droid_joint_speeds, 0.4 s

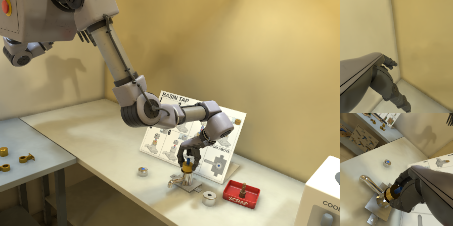R joints 9 24 74 59 -91 -101, 391 -355 81, 0 -1 -100, -5 100 -1, 30, tips 12 24 124, 23 70 125, 5 68 125, -11 40 59, -27 38 54. L joints 10 33 118 6 -84 76, 536 447 427, 46 -18 -87, -52 -85 -10, 96, tips 15 12 123, 26 -105 124, 5 -106 125, -16 -106 122, -40 -102 103. Torso joints 617. Base. Camera -436 -921 671, 72 59 -36, 66 -75 8

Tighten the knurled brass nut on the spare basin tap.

[-0.69, 0.04, 0.71, -0.36, 1.32, 1.99, 0.84, 0.002, 0.001, -0.003, 0.000, 0.000, 0.000, 0.000, 0.000, 0.000, 0.000, 0.003, -0.004, 0.000, 0.001, -0.002, 0.00, 0.00, 0.00, 0.00, 0.00, 0.00, 0.00, 0.000, 0.000, 0.000, 0.000, 0.000, 0.000, 0.000, 0.000, 0.000, 0.000, 0.000, 0.000, 0.000, 0.000, 0.000, 0.000, 0.000, 0.000, 0.000]
